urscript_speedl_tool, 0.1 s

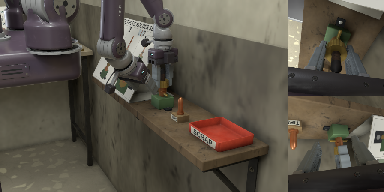R 3 341 1101, 42 71 57, -81 0 58, 65. L 65 351 1191, 1 100 0, 84 -1 55, 41. Base. Camera 438, 0 32 95, 100 0 0

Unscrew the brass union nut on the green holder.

speedl(in_tool([0.000, 0.000, 0.000, 0.00, 0.00, 0.00]), a=5) # right
rq_move(79) # right
speedl(in_tool([-0.001, 0.003, -0.001, 0.00, 0.01, -1.00]), a=5) # left
rq_move(170) # left
set_base([0.000, 0.000, 0.00])
